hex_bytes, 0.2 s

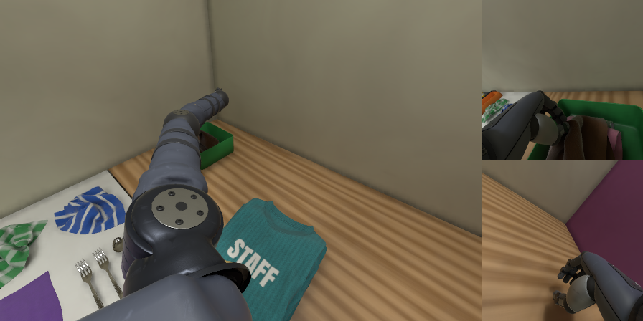R 474 529 -204, 24 97 8, 91 -26 32, 22, tips 15 28 124, 21 66 125, 4 66 125, -12 66 121, -28 68 110. L -216 458 808, -15 96 22, 99 16 -5, 0, tips 15 -44 122, 16 -60 125, 4 -57 125, -12 -53 119, -28 -54 109. Base. Head 63 39. Camera 601, 0 63 78, 100 0 0

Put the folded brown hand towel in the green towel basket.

800800800800800800C488008008008008008008008008008008008008008008008017FB803800800800FFF800800800800800800800800800800800800800800800800800800800800
